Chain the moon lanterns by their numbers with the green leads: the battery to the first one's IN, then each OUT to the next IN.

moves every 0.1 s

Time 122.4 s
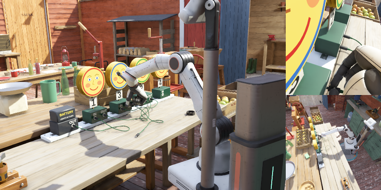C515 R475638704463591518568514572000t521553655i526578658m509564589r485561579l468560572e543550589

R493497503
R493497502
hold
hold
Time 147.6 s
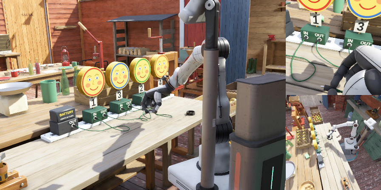C515 R503631649464588468433500574000t525550654i526577656m509564589r485561580l469559572e575533558

R523494547500519499500t501510496
R523494548501519499500
R523496547501519499500
R523497546501519499500
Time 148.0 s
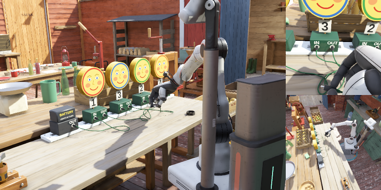C515 R512629670457588478456501590000t524551655i526577657m509564589r485561580l469559572e575534563

R522498545501519499500
R521498545502519499500
R521499545502519499500
R522500545501520499500
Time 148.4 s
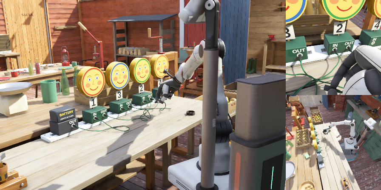C515 R520628691453588491482501598000t524551655i526577657m509564589r485561580l469559572e574535570

R522501545501520499500
R521501546501520499500
R521502546501519499500
R521503546502519499500
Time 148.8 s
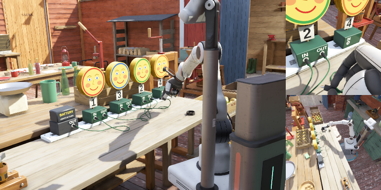C515 R529629712453588503510502599000t524551655i526577657m509564589r485561580l469559572e573538579

R521504546502519499500
R521505547501520499500
R521506547501519499500
R521507547502518498500
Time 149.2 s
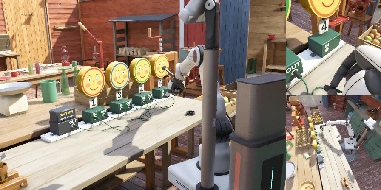C515 R538631733455588516536502593000t524551655i526577657m509564589r485561580l469559572e572544591

R520508548502518498500t503510495
R518509548501518499500
R515509545501516499500
R511509542502514498500
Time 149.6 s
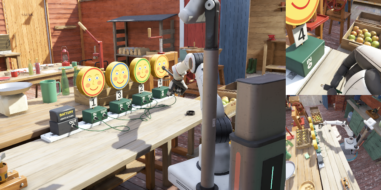C515 R545635754461588526557502582000t526551654i526577657m509564589r485561580l469559572e569555606

R505509537502512498500
R500509531501510499500
R495508524501508499500
R492507517501505499500
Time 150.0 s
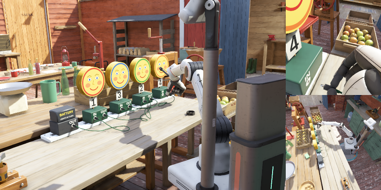C515 R545638766465588530567501574000t526551654i526577657m509564589r485561580l469559572e566567618

R493504508
hold
R500499499t500509497i501492496
R500499499501500500500t500506498i501495497r500500499
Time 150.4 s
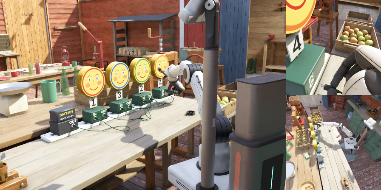C515 R543639768466588532568500573000t525551655i526577657m509564589r485561580l469559572e564570620

Rt500504498i501496498
hold
hold
hold
R500498499
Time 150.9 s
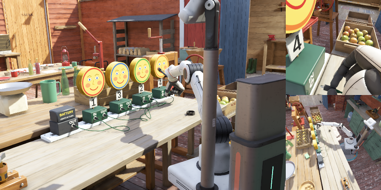C515 R543639768466588532568500573000t525550654i526577657m509564589r485561579l469559572e564570620

R499498499
hold
hold
hold
R497498503
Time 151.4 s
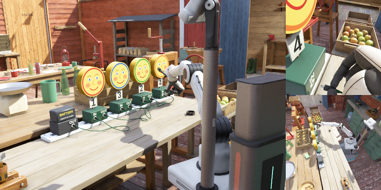C515 R543639768466588532568500573000t525550654i526577657m509564589r485561579l469559572e564570620

R494498506
R493499506
R494499504
R495498503
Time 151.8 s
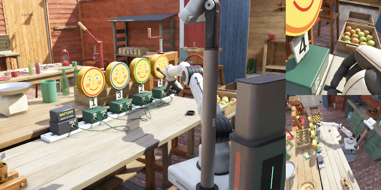C515 R540639771466588532568500573000t525550654i526577657m509564589r485561579l469559572e563574622

R496498502
R497499502
R498499502
hold
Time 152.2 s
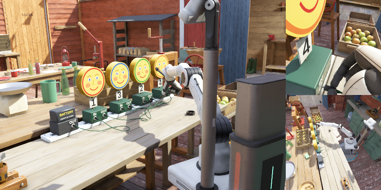C515 R539639772466588532568500573000t525550654i526577657m509564589r485561579l469559572e562576623

hold
Rt501506498i501494497
R499498499t501507498m500500501r500500501
Rt502512495i502489494m500500502r500499502l501499502
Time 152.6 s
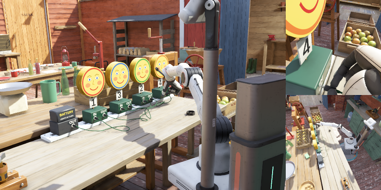C515 R539639772466588532568500573000t525550655i526577657m509564589r486561579l469559572e562576623

R499498500t502517492i503484490
R498498501t503522489i504480487r500501500l501500500
R496498502t504524487i504477485m500500499l500501499
R495497502t504527485i504474482r500501498
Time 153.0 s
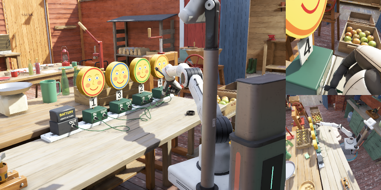C515 R538638773466588532568500573000t524551655i527577657m509564591r486561581l469559573e562576624

R495498503t506529483i506472480
R494498504m500500499
R493498504
R492497504t505529483
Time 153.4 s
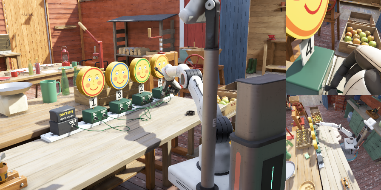C515 R538638773466588532568500573000t523551655i526577657m509564589r486561580l469559573e561578625

R492497505
R492498505
R493497503
R493497503
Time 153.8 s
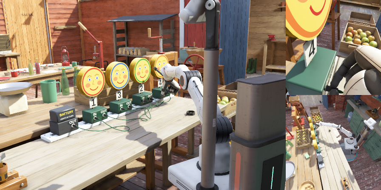C515 R536638774466588532568500573000t521552654i526577658m509564589r486561580l469559573e561580626

hold
hold
R496498501
R499499500
R500499499
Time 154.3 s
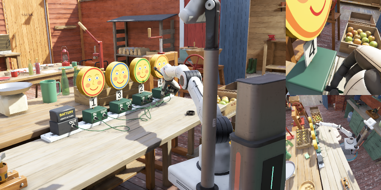C515 R536638774466588532568500573000t520552654i526577658m509564589r486561580l469559573e561580625

R500499499
R500499499
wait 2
R499500500t504515493i503485491
Rt500500499i500499500
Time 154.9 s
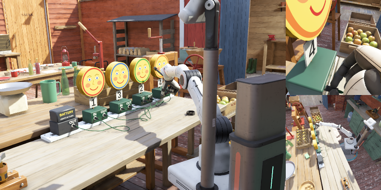C515 R536638774466588532568500573000t520552654i526577658m509564589r486561580l469559573e561579625

Rt500499500i500501500
R499500500t500498500i500502500
Rt500498500i499503500
R501499498t500497500i499503500
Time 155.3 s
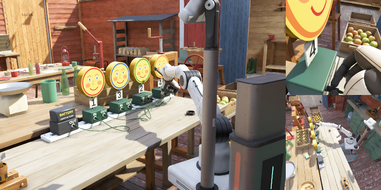C515 R536638775466588532568500573000t520550654i526579658m509564589r486561580l469559573e561580626

R506495494t502491500i499511499m500499506r500497504l501498503
R510491490t502487500i498516498m500498510r500496505l500498504
R514487486t502489502m500498511r500496506l501497508
R517484483t502496501i499506500m499500508r500499508l501499505
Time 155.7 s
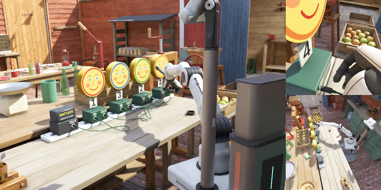C515 R539636772466588532568500573017t522539654i524593656m509562597r486558584l469557576e563573622

R522481478t502500500m499500506
R527479475r500501505l501500502
R531476471m500500502r500500503l500500502
R531475470l500500502
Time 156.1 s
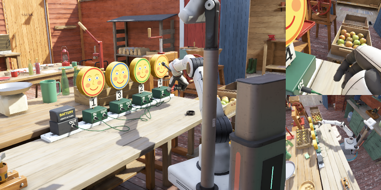C515 R551627762466588533568499573020t524537655i524596657m509561605r486557592l470556582e568560612

R530476471l500500502
R527479474r500500501
R523482478
R519485482l501499501
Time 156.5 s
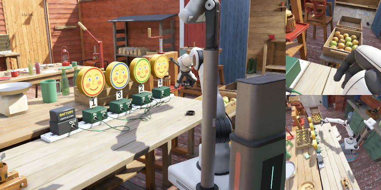C515 R563618751466588533568499573020t524537655i524596657m509561605r486557594l469556584e574550601

R510491489
hold
hold
hold
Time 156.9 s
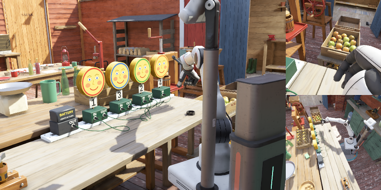C515 R566616748466588532568500573020t524537655i524596657m509561605r486557594l470555584e575548598

hold
hold
hold
hold
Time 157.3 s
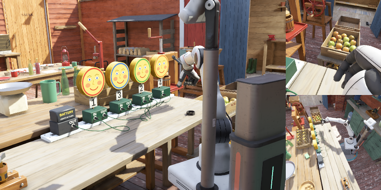C515 R566616748466588532568500573020t524537655i524596657m509561605r486557594l470555584e574548598

hold
hold
hold
hold
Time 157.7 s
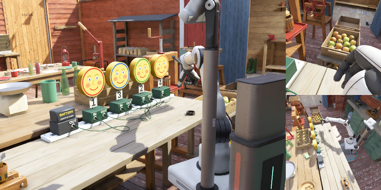C515 R566616748466588532568500573020t524537655i524596657m509561605r486557594l470555584e574548598

done
